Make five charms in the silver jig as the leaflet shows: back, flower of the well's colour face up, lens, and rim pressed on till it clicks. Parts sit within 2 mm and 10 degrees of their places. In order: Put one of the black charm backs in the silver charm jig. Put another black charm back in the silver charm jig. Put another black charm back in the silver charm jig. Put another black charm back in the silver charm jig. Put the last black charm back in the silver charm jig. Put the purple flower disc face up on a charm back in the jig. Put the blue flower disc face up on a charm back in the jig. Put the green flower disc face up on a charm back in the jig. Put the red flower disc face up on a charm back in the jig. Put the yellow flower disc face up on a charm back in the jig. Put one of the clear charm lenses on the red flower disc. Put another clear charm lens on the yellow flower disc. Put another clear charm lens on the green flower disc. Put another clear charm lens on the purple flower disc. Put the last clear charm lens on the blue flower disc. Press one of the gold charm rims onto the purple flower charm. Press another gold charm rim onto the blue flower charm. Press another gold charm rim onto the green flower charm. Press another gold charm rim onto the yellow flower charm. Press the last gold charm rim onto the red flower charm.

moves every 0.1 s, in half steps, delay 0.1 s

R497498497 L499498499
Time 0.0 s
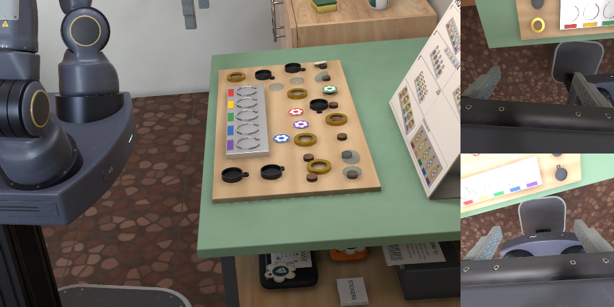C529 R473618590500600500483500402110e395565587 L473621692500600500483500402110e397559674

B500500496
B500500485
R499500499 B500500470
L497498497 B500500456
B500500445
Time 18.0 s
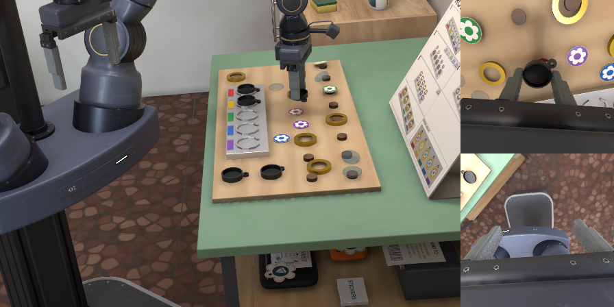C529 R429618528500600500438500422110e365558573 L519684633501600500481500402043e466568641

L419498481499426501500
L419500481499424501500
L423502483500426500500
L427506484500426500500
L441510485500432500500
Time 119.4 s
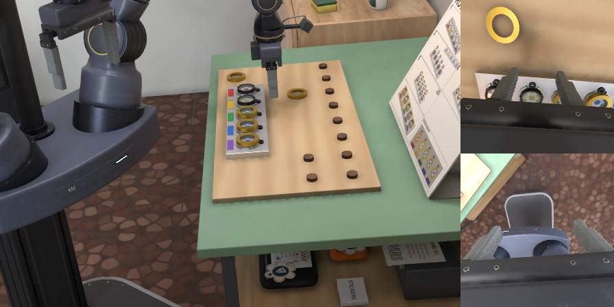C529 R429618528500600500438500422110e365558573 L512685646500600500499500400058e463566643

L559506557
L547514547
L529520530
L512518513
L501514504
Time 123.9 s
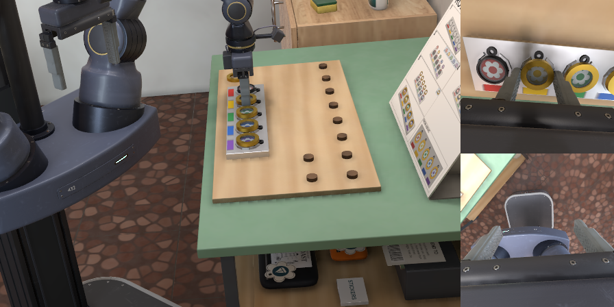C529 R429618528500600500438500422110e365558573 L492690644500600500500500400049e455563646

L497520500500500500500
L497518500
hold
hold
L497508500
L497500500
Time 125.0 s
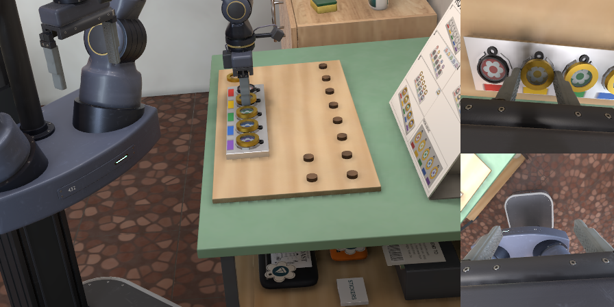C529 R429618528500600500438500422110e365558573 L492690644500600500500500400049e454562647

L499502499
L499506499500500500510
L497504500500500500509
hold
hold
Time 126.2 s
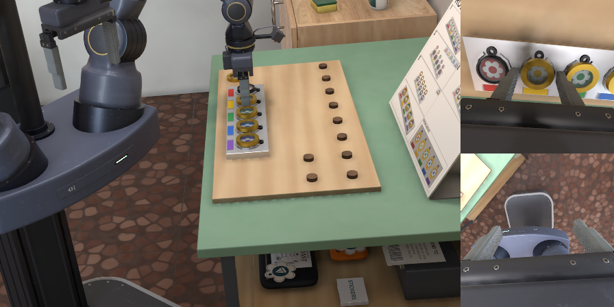C529 R429618528500600500438500422110e365558573 L492689644500600500499500400058e452562648

L489480566
L488488586
L486494598
L486498604
L486500601
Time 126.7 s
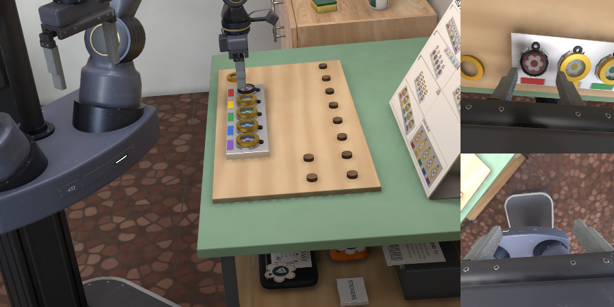C529 R429618528500600500438500422110e365558573 L489685665500600500500500400058e448561651

L486504596
L486508590
L489514569
L491520551
L494520527
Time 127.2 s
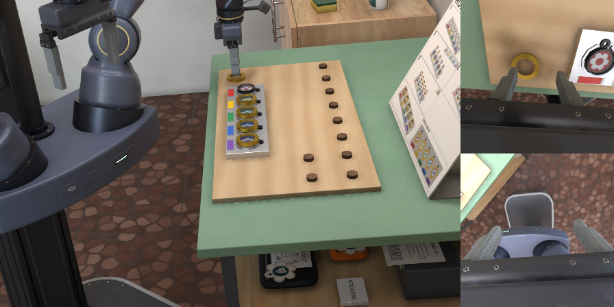C529 R429618528500600500438500422110e365558573 L486688688500600500500500400058e457566654

L497514511
L499506501
hold
hold
hold
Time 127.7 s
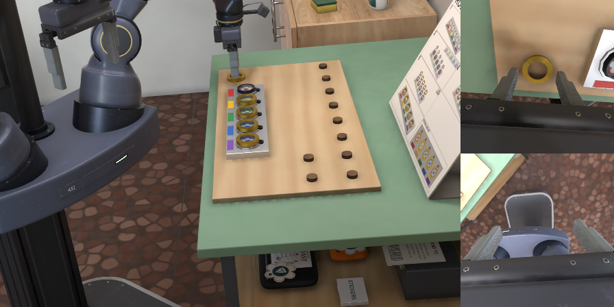C529 R429618528500600500438500422110e365558573 L486691690500600500500500400058e459567655

hold
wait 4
L500508500
L500516500
L499518499
L499514499500500500481
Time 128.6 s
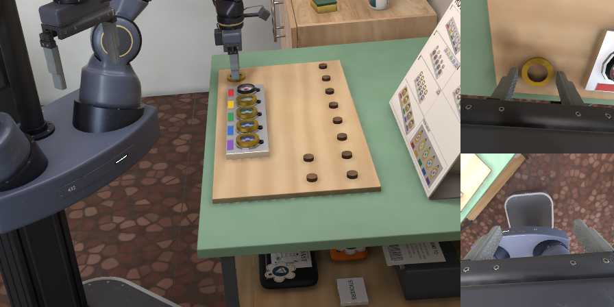C529 R429618528500600500438500422110e365558573 L486694690500600500500500400058e462569656

L497510500
hold
L499500499
hold
hold
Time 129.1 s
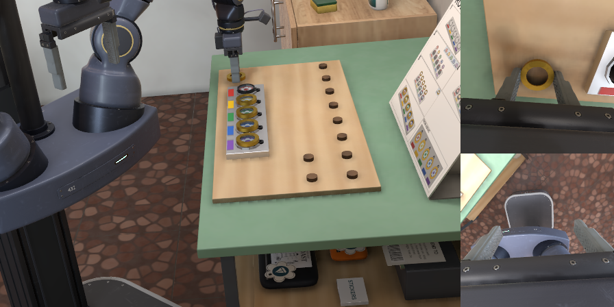C529 R429618528500600500438500422110e365558573 L486695690500600500500500400049e463570656

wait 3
L499486499
L499470493
L501456477
L507452459
L512462436
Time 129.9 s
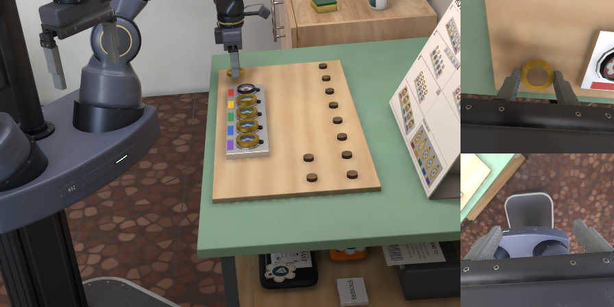C529 R429618528500600500438500422110e365558573 L487688687500600500500500400049e455565653

L516476419
L515490414
L513500419
L511506434
L509508449
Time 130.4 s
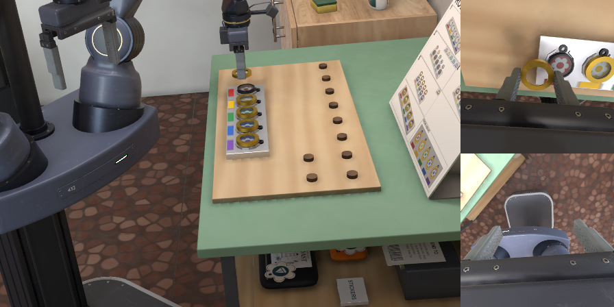C529 R429618528500600500438500422110e365558573 L491685667500600500500500400049e450562650

L503510468
L499510484
L500504494
hold
hold
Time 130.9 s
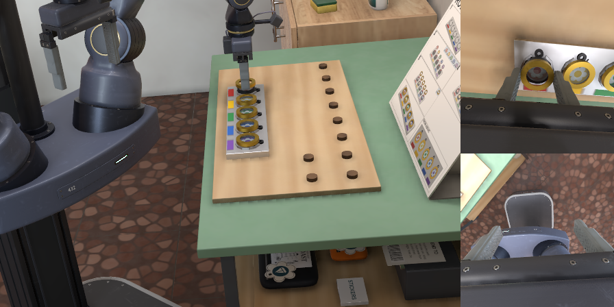C529 R429618528500600500438500422110e365558573 L492687661500600500500500400049e452562649

hold
L497504500
L499510499
L499512499
L499508501
L497508500
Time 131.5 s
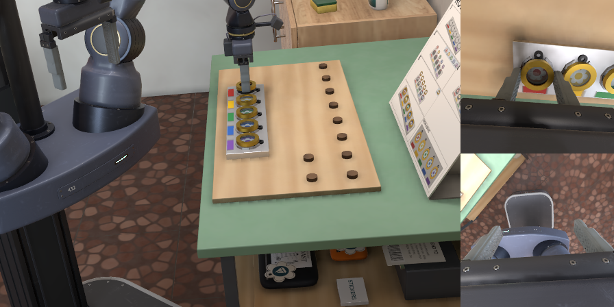C529 R429618528500600500438500422110e365558573 L492689661500600500500500400049e455563649

L499510499
L499514499
L499520499
hold
L497518500500500500500
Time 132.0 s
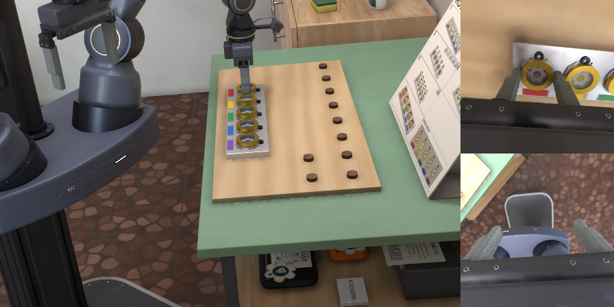C529 R429618528500600500438500422110e365558573 L492691661500600500500500400049e456564649

hold
hold
L499508499
L499500499
L499496499
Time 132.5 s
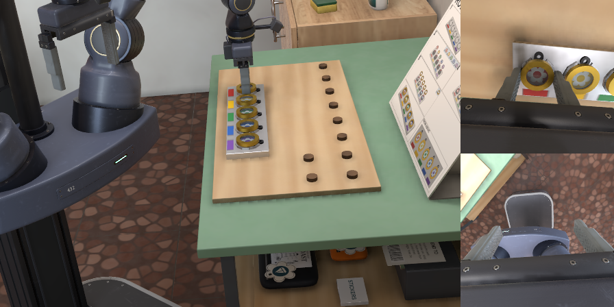C529 R429618528500600500438500422110e365558573 L492691661500600500500500400049e456564649

L497492500
L497492500
hold
L499498499
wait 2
L497502500
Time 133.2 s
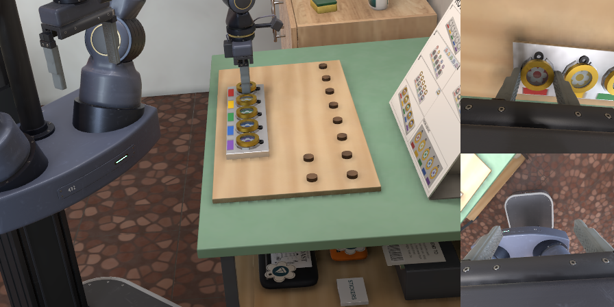C529 R429618528500600500438500422110e365558573 L492690661500600500500500400049e455563649

L497506500500500500510
L499504499500500500509
hold
hold
hold
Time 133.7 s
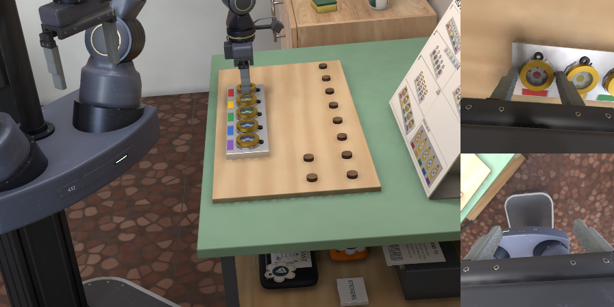C529 R429618528500600500438500422110e365558573 L492691661500600500500500400058e456564649

hold
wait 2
L497484500
L494466500
L487444498
L479428500
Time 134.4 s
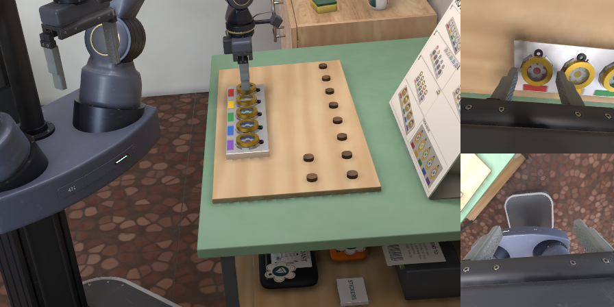C529 R429618528500600500438500422110e365558573 L492684660500600500500500400058e447561651

L464420502
L456422502
L455434500
L462452499
L475470499
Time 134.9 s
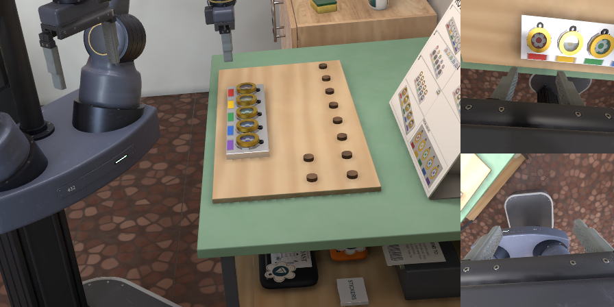C529 R429618528500600500438500422110e365558573 L482666661501600500500500400058e419560660

L483482499
L492492500
hold
hold
hold
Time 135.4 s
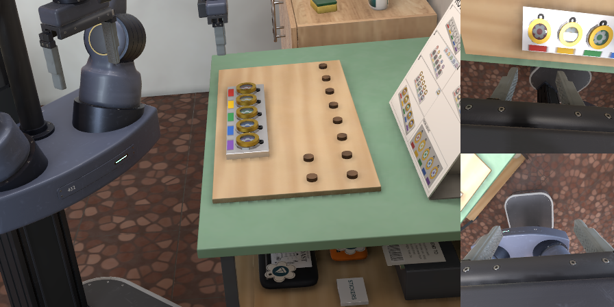C529 R429618528500600500438500422110e365558573 L480663661500600500500500400058e415561661

L499498499
hold
hold
hold
hold
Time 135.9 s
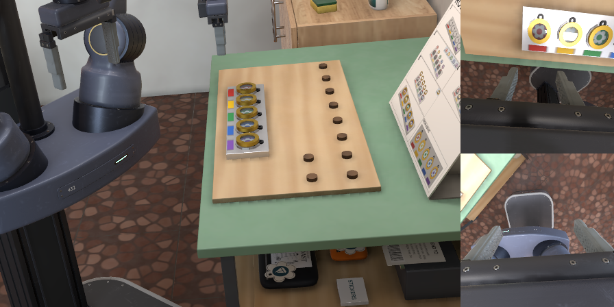C529 R429618528500600500438500422110e365558573 L480663661500600500500500400058e415561661

hold
hold
hold
hold
hold
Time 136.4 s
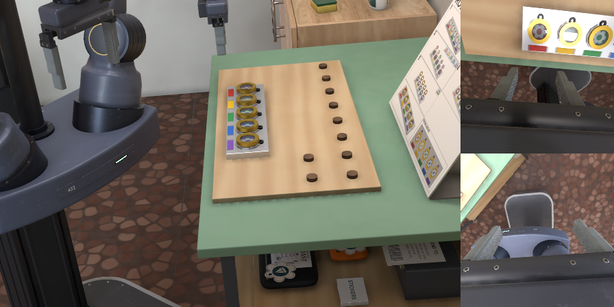C529 R429618528500600500438500422110e365558573 L480663661500600500500500400058e415561661

done
